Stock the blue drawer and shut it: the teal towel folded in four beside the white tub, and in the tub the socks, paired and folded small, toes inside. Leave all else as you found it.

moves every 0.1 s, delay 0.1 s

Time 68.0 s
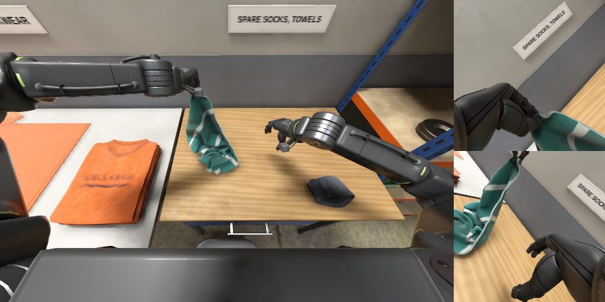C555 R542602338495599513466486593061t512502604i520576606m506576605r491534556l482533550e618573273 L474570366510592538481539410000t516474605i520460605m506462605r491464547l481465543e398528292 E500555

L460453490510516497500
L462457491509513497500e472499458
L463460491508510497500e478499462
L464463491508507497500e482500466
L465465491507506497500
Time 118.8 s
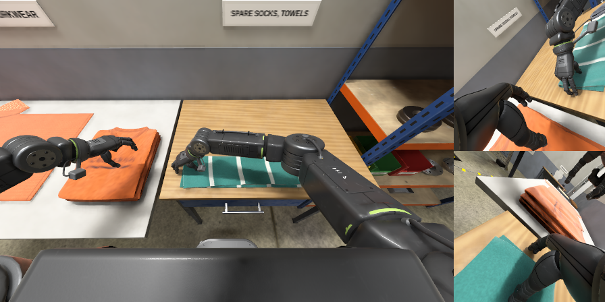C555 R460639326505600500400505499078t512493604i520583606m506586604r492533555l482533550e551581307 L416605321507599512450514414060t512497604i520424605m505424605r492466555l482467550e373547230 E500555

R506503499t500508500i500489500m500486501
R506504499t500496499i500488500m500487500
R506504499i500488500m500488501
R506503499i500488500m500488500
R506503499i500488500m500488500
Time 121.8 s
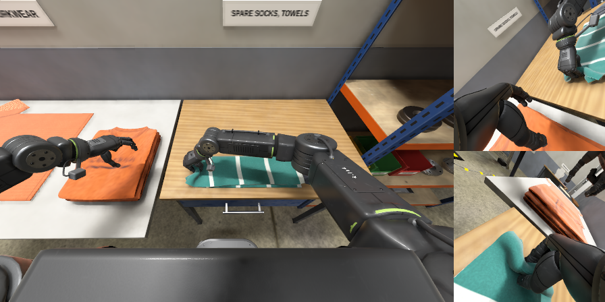C555 R468639326507600500400507499006t512519604i520538604m506538605r492535550l482534545e559581307 L416605321507599512450514414060t512497604i520424605m505424605r492466555l482467550e373547230 E500555

Rr500501498l500501498
hold
R502503499r500501498
Rl500500499
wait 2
R500494499
R499487499500501501500
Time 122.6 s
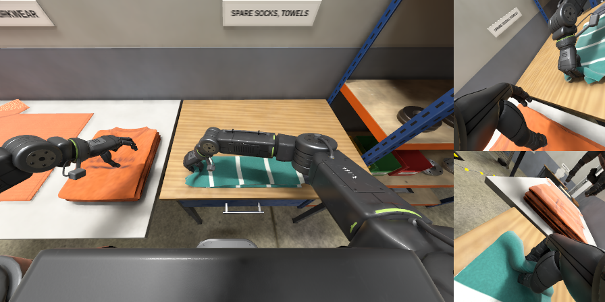C555 R469639326507600500400507499004t512521604i519538604m506538605r492536547l482535543e559581307 L416605321507599512450514414060t512497604i520424605m505424605r492466555l482467550e373547230 E500555

R496474499500501502500
R494465499500500503500
R493465499500500503500
R494471499
R497482499
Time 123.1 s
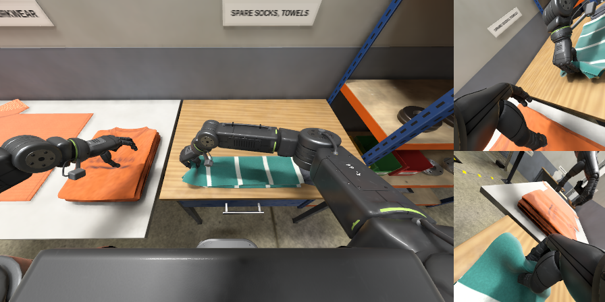C555 R467629326505600500400505500005t512521604i519538604m506538605r492536547l482535543e559577309 L416604321507599512450514414060t512497604i520424605m505424605r492466555l482467550e373547229 E500555

R499491499500500501500
hold
hold
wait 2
R501498499
R500493499500500501500
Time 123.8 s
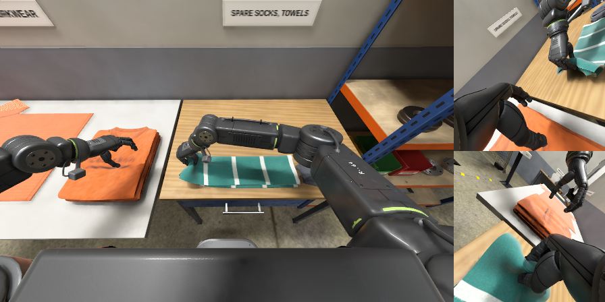C555 R465625326503600500400503500005t512521604i519538604m506538605r492536547l482535543e559575309 L416605321507599512450514414060t512497604i520424605m505424605r492466555l482467550e373547229 E500555

R498486499500500502500
R496476499500500503500
R495468499500500504500
R494463499500500504500e499483506
R494462499500500504500
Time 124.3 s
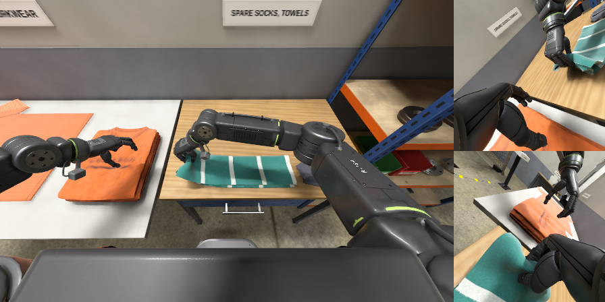C555 R464618326500600500400500500005t512521604i519538604m506538605r492536547l482535543e559573310 L416605321507599512450514414060t512497604i520424605m505424605r492466555l482467550e373547229 E500555

R493462499500499504500
R493462499500499505500
R495467499
R497475499500500503500
R498485499
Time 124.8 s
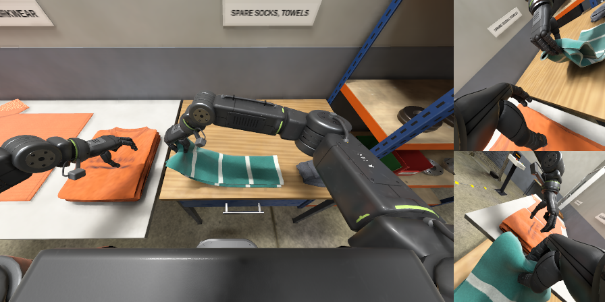C555 R461602326494600500400494499004t512521604i519538604m506538605r492536547l482535543e559566312 L416604321507599512450514414060t512497604i520424605m505424605r492466555l482467550e373547229 E500555

hold
R500497499500500501500
R501499499
hold
hold
hold
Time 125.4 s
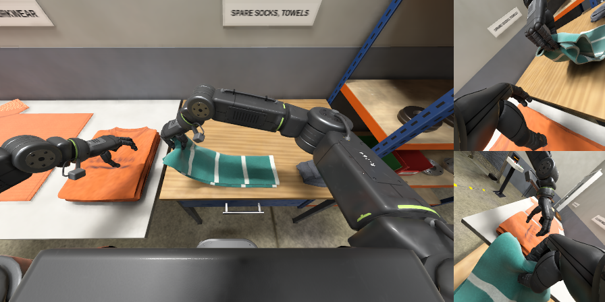C555 R460598326493600500400493499004t512521604i519538604m506538605r492536547l482535543e558565313 L416604321507599512450514414060t512497604i520424605m505424605r492466555l482467550e373547229 E500555

R513499499500500501500
R527498500500500502500
R546497500500500505500
R559496501500499506500
R568495501500499507500e566506479
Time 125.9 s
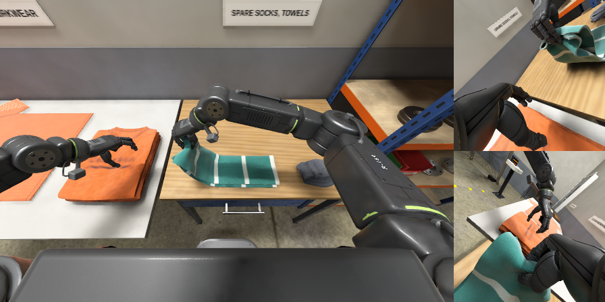C555 R470598326489599500401489499004t512521604i519538604m506538605r492536547l482535543e567566312 L416605321507599512450514414060t512497604i520424605m505424605r492466555l482467550e373547229 E500555

R570495500500499507500e568504473
R570498500499499508500
R569504500499499507500
R567513500499499507500
R565521500499499507500
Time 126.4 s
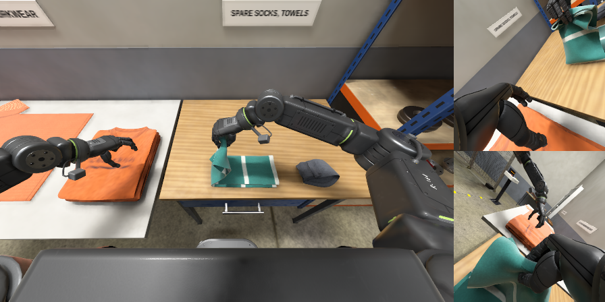C555 R498598327478598500402478498004t512521604i519538604m506538606r492536547l482535543e594569300 L416605321507599512450514414060t512497604i520424605m505424605r492466555l482467550e373547229 E500555

R559529500499499507500
R553533500500500506500
R542537500500500504500
R532538499500500503500e513509478
R524539499
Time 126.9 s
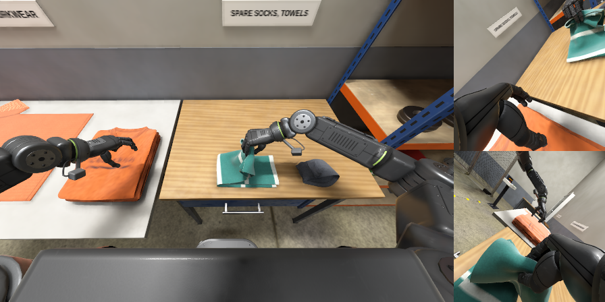C555 R519609327470595500405470498004t512521604i519538604m506538606r492536547l482535543e610575283 L415605321507599512450514414060t512497604i520424605m505424605r492466555l482467550e372547229 E500555

R519540499500500502500
R517540499500500502500
R516539499
R514533499500500501500
R511526499500500501500
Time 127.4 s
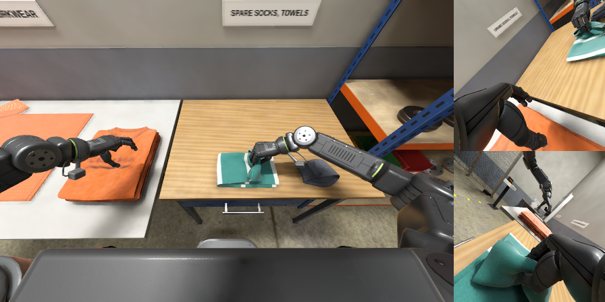C555 R528626327466594499406466498004t512521604i519538604m506538606r492536547l482535543e612580276 L415604321507599512450514414060t512497604i520424605m505424605r492466555l482467550e372547229 E500555

R507515499
hold
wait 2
R500500498
R500500496
R500500494
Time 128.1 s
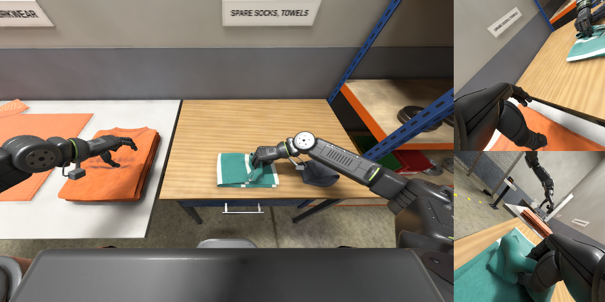C555 R531633327466594499406466498004t512521604i519538604m506538606r492536547l482535543e612583275 L415604321507599512450514414060t512497604i520424605m505424605r492466555l482467550e372547229 E500555

R500500494t502520494m498489493
Rt502515496i499497498m499497496r500499501l500500501
Rt501506499i501510501m500511499r500497503l500499502
Rt500499501i501519502m500519500r500498507l501498506
Rt500497501i501516501m500518500l500499504
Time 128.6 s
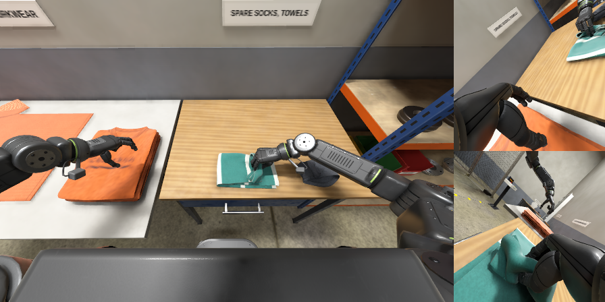C555 R530633326466594499406466498006t513523603i520541605m506542605r492535548l482535544e612583274 L415604321507599512450514414060t512497604i520424605m505424605r492466555l482467550e372547229 E500555

Rt500495501i499515500m499513500
Ri499506500m500505500r500500502l500500501
Rt500499500i499502500m500501500r500500502l500500501
R502499499500500499500t500499500i500500499
R511499499500500495500i500500499l500500501
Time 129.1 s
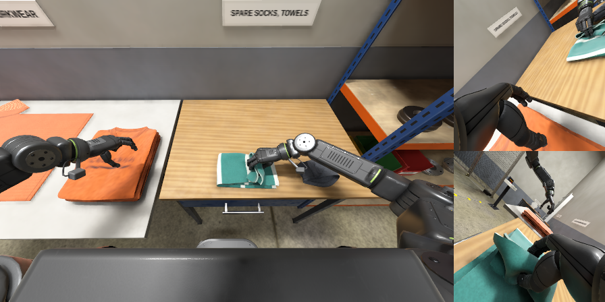C555 R530633326466594499406466498028t513520604i520560606m505560605r492534555l482533548e612583274 L415604321507599512450514414060t512497604i520424605m505424605r492466555l482467550e372547229 E500555

R521499499500501490500i500501500
R529498499501501486500l501499501
R531497499501501485500t500497500i500503500m500503500e512479498
R529494499500501486500
R526490499500501488500t500497500i500502500m500503500
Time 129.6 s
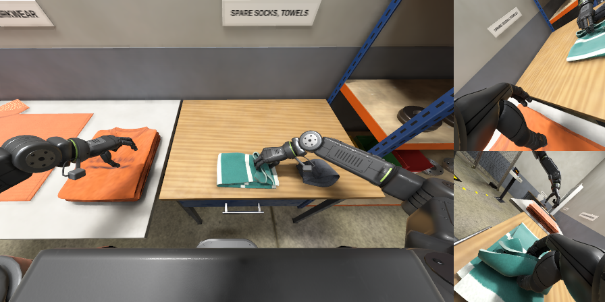C555 R538633326477597500403477498029t512519604i520561605m505560605r492534556l482533550e616578273 L415604321507599512450514414060t512497604i520424605m505424605r492466555l482467550e372547229 E500555

R521485499500501491500
R518480499500502493500 L502499500
R515477499500504496500 L505499502
R514475499500507498500 L509499504500499500500
R515477499500512501500 L516499507
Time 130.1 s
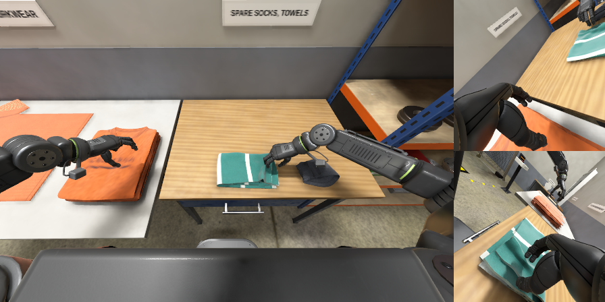C555 R549626326493600501400492501035t512516604i520563605m505563605r492534556l482532550e620570271 L416604321507599512450514414060t512497604i520424605m505424605r492466555l482467550e372547230 E500555

R518480499501518502500 L522499511500498500500
R521484499501523502500 L529499514500498500500
R523487498501527503500m500499500 L533499517500497500500
R525489498502529503500 L536500518
R525490499502531503500 L537500519501497500500
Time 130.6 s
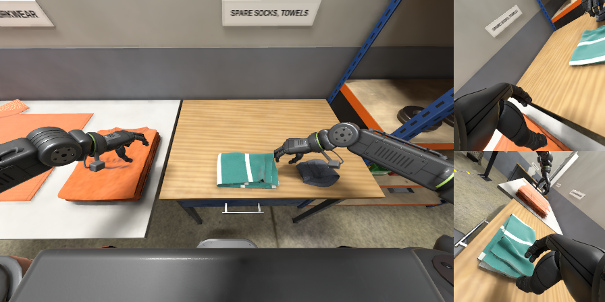C555 R556618326492600504405491528035t512516604i520563605m505563605r492534556l482532550e626563261 L425604326507599512453513413060t512497604i520424605m505424605r492466555l482467550e372548240 E500555

R526491498502531503500 L538499519
R526491498502532503500 L539499520501497500500
R526491498502532503500 L539499520501497500500
R524490498502531503500 L537499519
R520491498502526503500 L531499516500498500500e514502538
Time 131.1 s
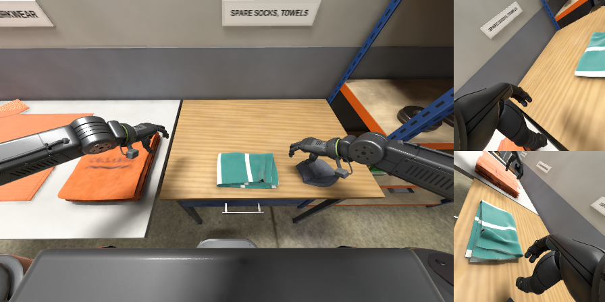C555 R568614326491599511428486568034t512516604i520563605m505562605r492534556l482532550e630553248 L442605335506599512456513411060t512497604i520424605m505424605r492466555l482467550e375551259 E500555

R515493498502520503500 L524499512500498500500e512503529
R509496499501512502500 L515499507e508502518
Le504500509
hold
hold
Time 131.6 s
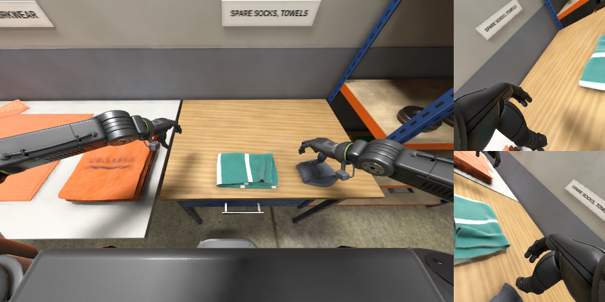C555 R574612326491598515450482585034t512516604i520563605m505562605r492534556l482532550e631548243 L451605341506599512459513410060t512497604i520424605m505424605r492466555l482467550e379553270 E500555

hold
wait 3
R499500499 L498500499
hold
hold
hold
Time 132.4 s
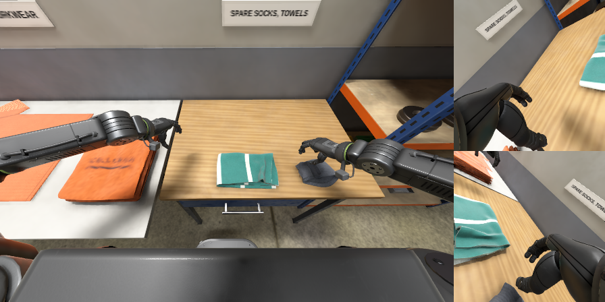C555 R574612326491598515450483585034t512516604i520563605m505562605r492534556l482532550e631548243 L451605341506599512458513410060t512497604i520424605m505424605r492466555l482467550e379552270 E500555

hold
B496500500
B485501500
B470503501
B457505502
